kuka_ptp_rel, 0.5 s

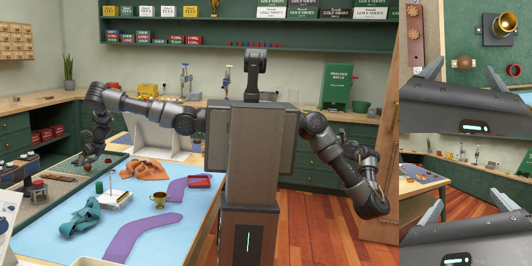R joints -30 32 60 141 -50 3 -134, 379 -432 207, 94 33 -7, 34 -86 38, 110. L joints 12 106 -48 97 -41 -17 -24, 323 793 62, 22 46 -86, 90 -43 0, 95. Torso joints 679. Base. Camera -1194 164 654, 96 3 -26, 4 -100 4

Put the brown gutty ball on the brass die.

R: PTP_REL {A1 0.02, A2 0.02, A3 -0.02, A4 0.09, A5 0.00, A6 -0.09, A7 0.06}
L: PTP_REL {A1 -0.76, A2 -2.46, A3 0.08, A4 -3.06, A5 0.97, A6 0.34, A7 -1.89}
L: GRIP(66.4)
